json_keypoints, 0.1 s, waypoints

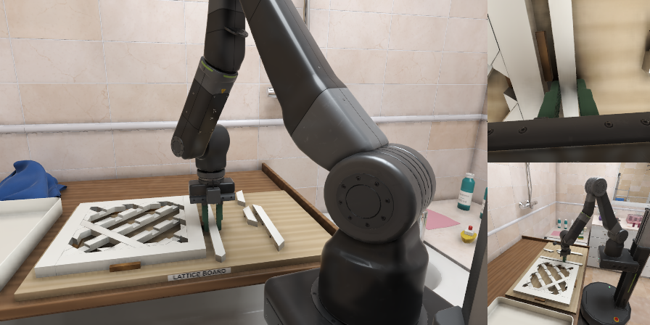R 460 151 834, 0 0 -100, -10 -100 0, 21. Base. Camera -267 312 1201, 92 -31 -26, -32 -95 1
{"arm": {"points": [460.1, 150.8, 953.6, 461.7, 171.2, 833.6, 457.7, 130.1, 833.6]}, "base": [0.0, 0.0, 0.000]}

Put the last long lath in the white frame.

{"arm": {"points": [460.0, 150.7, 968.6, 460.7, 160.6, 848.6, 458.7, 140.6, 848.6]}, "base": [0.5, 0.4, 0.000]}
